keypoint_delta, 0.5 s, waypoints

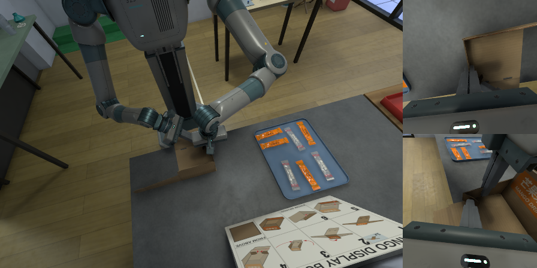R -82 728 405, 77 63 -14, -19 0 -98, 0. L -35 727 353, -1 100 3, -98 0 -20, 1. Base. Camera 763, -9 85 52, 99 11 0

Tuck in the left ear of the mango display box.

R518501486503496501501496492 L500501500505500502496500500
